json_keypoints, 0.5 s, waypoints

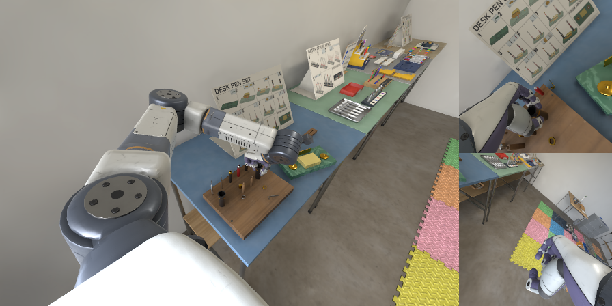R 470 -300 1012, 0 1 -100, 100 1 0, 11, tips 18 28 107, 18 66 108, 6 43 74, -10 40 66, -21 39 59. L 469 344 847, 0 -1 -100, -21 -98 0, 14, tips 15 -31 124, 24 -60 125, 6 -61 125, -10 -40 63, -21 -39 56. Head 51 43. Camera 102 64 1352, 46 56 -69, 78 -63 0
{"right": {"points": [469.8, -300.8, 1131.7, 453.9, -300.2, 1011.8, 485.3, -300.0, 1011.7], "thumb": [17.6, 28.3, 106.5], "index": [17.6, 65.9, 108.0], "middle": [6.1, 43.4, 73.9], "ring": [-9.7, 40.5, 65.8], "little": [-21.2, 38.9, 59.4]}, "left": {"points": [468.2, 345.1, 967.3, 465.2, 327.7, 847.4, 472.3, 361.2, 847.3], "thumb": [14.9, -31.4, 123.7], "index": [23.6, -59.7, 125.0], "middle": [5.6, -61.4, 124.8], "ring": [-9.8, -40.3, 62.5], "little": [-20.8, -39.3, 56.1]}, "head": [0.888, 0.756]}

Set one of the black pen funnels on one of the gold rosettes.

{"right": {"points": [469.8, -300.9, 1131.7, 453.7, -300.3, 1011.8, 485.5, -300.2, 1011.7], "thumb": [17.7, 28.3, 106.6], "index": [17.5, 66.0, 108.0], "middle": [6.1, 43.5, 74.1], "ring": [-9.7, 40.5, 65.6], "little": [-20.7, 39.1, 58.9]}, "left": {"points": [471.2, 344.0, 978.3, 469.6, 333.4, 858.3, 473.8, 353.3, 858.2], "thumb": [16.1, -43.5, 120.7], "index": [22.6, -53.1, 123.3], "middle": [5.8, -55.7, 122.6], "ring": [-9.7, -41.2, 57.1], "little": [-21.0, -40.6, 52.1]}}
